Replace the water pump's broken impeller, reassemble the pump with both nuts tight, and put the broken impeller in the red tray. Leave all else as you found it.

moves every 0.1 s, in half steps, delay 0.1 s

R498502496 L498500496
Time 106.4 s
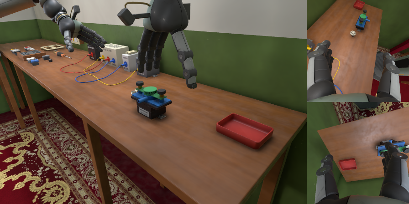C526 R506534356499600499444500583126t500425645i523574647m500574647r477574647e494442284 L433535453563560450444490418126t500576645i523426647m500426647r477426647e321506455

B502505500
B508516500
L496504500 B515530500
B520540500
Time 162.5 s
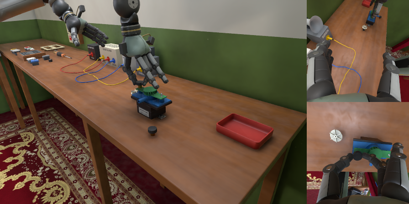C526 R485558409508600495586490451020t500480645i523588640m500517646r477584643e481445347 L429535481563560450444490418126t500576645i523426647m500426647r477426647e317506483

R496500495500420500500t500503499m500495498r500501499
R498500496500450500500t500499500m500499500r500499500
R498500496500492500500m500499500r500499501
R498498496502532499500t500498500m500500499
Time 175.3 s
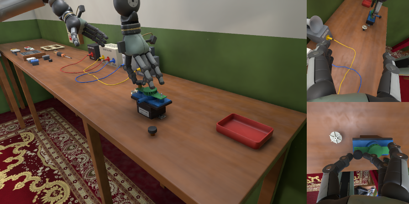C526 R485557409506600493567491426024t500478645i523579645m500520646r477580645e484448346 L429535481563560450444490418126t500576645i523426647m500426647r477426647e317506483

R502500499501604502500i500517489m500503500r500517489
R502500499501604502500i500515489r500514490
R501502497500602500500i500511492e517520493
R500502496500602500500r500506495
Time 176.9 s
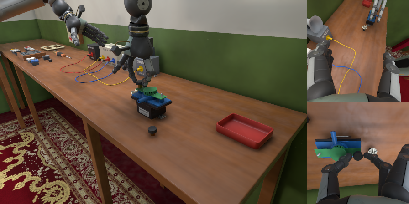C526 R485557408493600507432490573026t500477645i523602630m500521646r477602629e500467332 L429535481563560450444490418126t500576645i523426647m500426647r477426647e317506483

Rt500505500m500501500
Rt500503499m500494498r500500501
R501500497502492499500t500507497i500497502m500486495r500497503
R499500498502454499500t500511495i500494505m500479492r500494505
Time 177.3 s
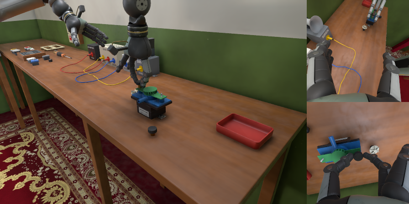C526 R485558408494600507439491579022t500480645i523602630m500521647r477602629e500467332 L429535481563560450444490418126t500576645i523426647m500426647r477426647e317506483

R500500500500414500500i500492507r500494505e487478514
R500500500500396500500t500512495i500494505r500494505
R500500500499392498500i500495503r500494505
R500500500499392498500i500496503r500493505e474468531
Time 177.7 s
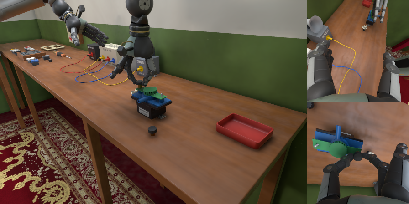C526 R485558408491600504408490537019t500481645i523594637m500518646r477596634e498464334 L429535481563560450444490418126t500576645i523426647m500426647r477426647e317506483

R498500501500394500500r500493505
R498500501500394500500r500493504
R497498499499392498500r500494504
R497498499501392497500e464464529
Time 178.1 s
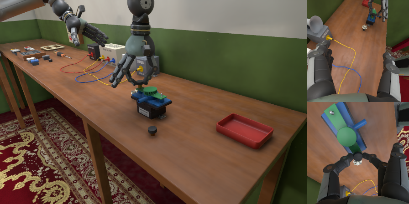C526 R486557409491600496410490458019t500481644i523589640m500518646r477589640e493458341 L429535481563560450444490418126t500576645i523426647m500426647r477426647e317506483

R497498499500392500500i500499500r500496502
R497498497500392500500r500499501
R497500497499396498500
R498500496499418498500i500496502r500499500
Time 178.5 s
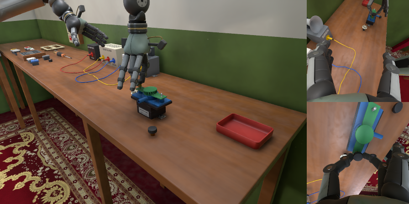C526 R485557409497600491469491405019t500481644i523588641m500518646r477584643e485450346 L429535481563560450444490418126t500576645i523426647m500426647r477426647e317506483

R498498496500446500500i500494503r500503498
R498500496500472500500
Ri500495503r500499500
Ri500495502r500499501
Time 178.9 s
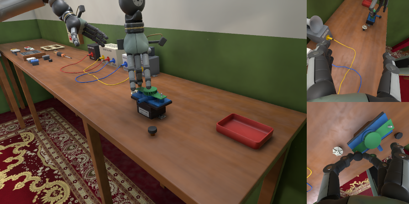C526 R485556409501600490512490401019t500481644i523584642m500518646r477585642e482447348 L429535481563560450444490418126t500576645i523426647m500426647r477426647e317506483

hold
R498498496r500499501
R496488495r500502498
R491478495503504501500
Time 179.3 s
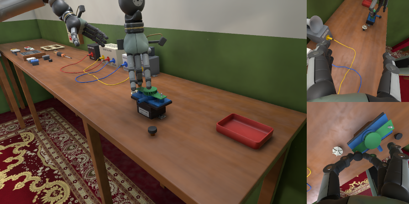C526 R485556409502600490513490401019t500481644i523578645m500518646r477586642e481447348 L429535481563560450444490418126t500576645i523426647m500426647r477426647e317506483

R473486494503514501500e495488493
R456502493500524500500
R447512493500530500500
R441520491501532502500
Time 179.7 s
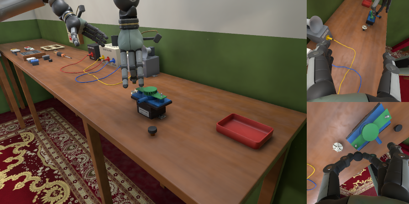C526 R480554408501600491503491400019t500481644i523578645m500518646r477583643e481445347 L429535481563560450444490418126t500576645i523426647m500426647r477426647e317506483

R443526490501534502500
R448532490500534500500
R453540492500534500500
R458544494501532502500
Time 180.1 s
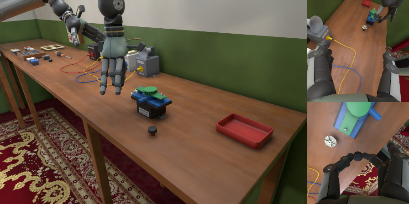C526 R468559406498600491478491403019t500481644i523578645m500518646r477583644e484449348 L429535481563560450444490418126t500576645i523426647m500426647r477426647e317506483

R465552494501532502500
R476554495501532502500
R485548496500526500500
R494540496500520500500t500509497m500486495r500505497
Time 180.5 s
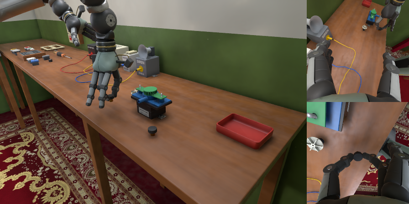C526 R460568406496600492458491410019t500481644i523578645m500518646r477583644e487458352 L429535481563560450444490418126t500576645i523426647m500426647r477426647e317506483

R498532496500512500500t500503499m500495499r500502499e502516510
R499524498t500499500m500501500r500499500
R499516498r500499501
Rt500499500
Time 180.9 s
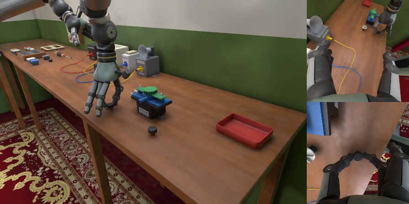C526 R459576406495600492446491416021t500480645i523578645m500519647r477584643e488462354 L429535481563560450444490418126t500576645i523426647m500426647r477426647e317506483

Rt500499500m500500499r500498502
Rt500496500i500505498m500503500r500503498
Rt500495500m500504500
Ri500505498r500505497
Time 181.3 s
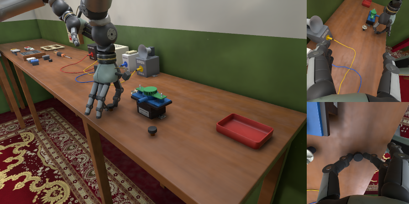C526 R459577406495600492446491416025t500478645i523579645m500521646r477583644e488463354 L429535481563560450444490418126t500576645i523426647m500426647r477426647e317506483

Ri500512493r500510494
Ri500513492r500514490
R499494498t500497500i500513491m500503500r500510493
R499474498t500494500i500511492m500506500r500512490
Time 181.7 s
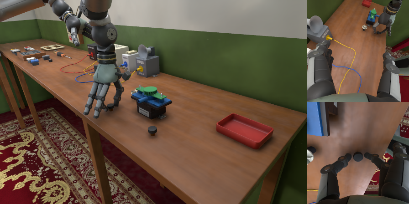C526 R459577406495600492446491416032t500474645i523590639m500524646r477589640e488463354 L429535481563560450444490418126t500576645i523426647m500426647r477426647e317506483

R503452497503504501500t500491500i500508494m500509500
R512430493507516501500t500489500i500505496m500511500
R526420489509526500500t500489500i500502498m500511500r500507494
R548422486512530502500r500507494
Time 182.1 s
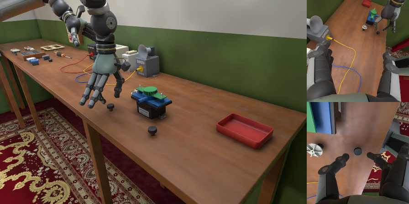C526 R460567405494600495442493419048t500467645i523602630m500532646r477596634e489457348 L429536481563560450444490418126t500576645i523426647m500426647r477426647e317506483

R569434483512532503500e520472415
R585450480511532504500i500502498r500503497
R593468477511532504500i500503497
R594486477511530506500
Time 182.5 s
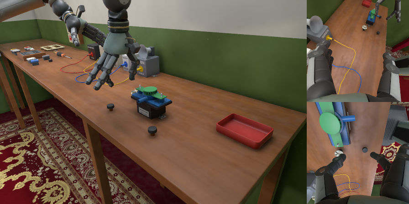C526 R474552403492600505425498434062t500460645i523600631m500539646r477603629e493452330 L429535481563560450444490418126t500576645i523426647m500426647r477426647e317506483

R584502479511526504500r500502498
R559516485508522503500r500503497
R534520492505514502500
R515514495503506501500
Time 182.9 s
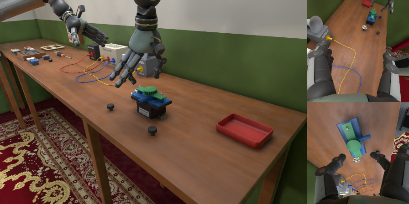C526 R492552399490599514413499451063t500459645i523600631m500540646r477600631e499456317 L429535481563560450444490418126t500576645i523426647m500426647r477426647e317506483

hold
hold
hold
hold
R501518497
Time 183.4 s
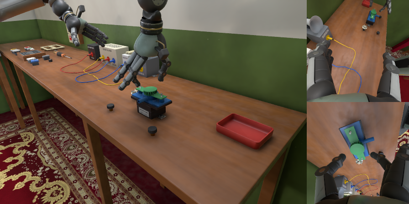C526 R494553399490598516412499453063t500459645i523600631m500540646r477600631e499457316 L429535481563560450444490418126t500576645i523426647m500426647r477426647e317506483

R501534497500502500500
R501540497
R501540497t500502500i500502498m500498500r500502498e504512514
R501536497t500505500m500495500
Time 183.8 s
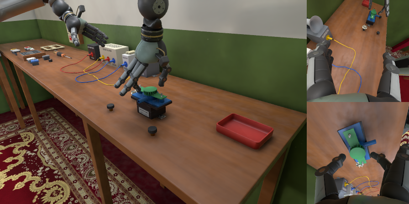C526 R494559399490598515411498454063t500459645i523600631m500540646r477600631e501461317 L429535481563560450444490418126t500576645i523426647m500426647r477426647e317506483

R499530498t500509500m500491500
R498518496t500510500m500490500
Rt500504500m500495500r500502498
Rt500508499i500500499m500488498r500499500
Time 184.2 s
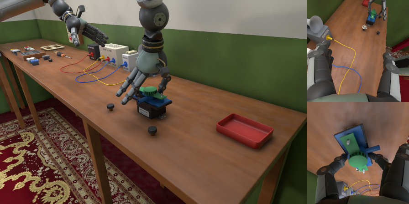C526 R494565399490598515411498454049t500466645i523599632m500533646r477600632e502463318 L429535481563560450444490418126t500576645i523426647m500426647r477426647e317506483

Rt500512497i500497503m500481495r500497503
Rt500513497i500494504m500480495r500495504
Rt500515497i500494504m500479495r500495504
R501498497t500514497i500494504r500495504
